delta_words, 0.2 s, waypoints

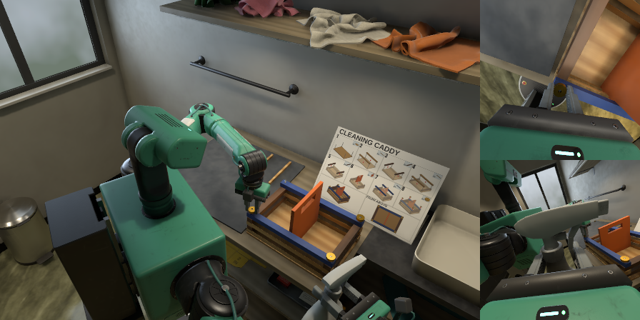R 183 687 430, -61 1 79, 78 17 60, 51. L 30 869 851, 0 100 1, 90 1 -44, 25. Base. Camera 1000, -1 61 79, 100 2 0

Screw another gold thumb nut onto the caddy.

R right 0 close 5 L near 2 cw 29 tipleft 1 close 25
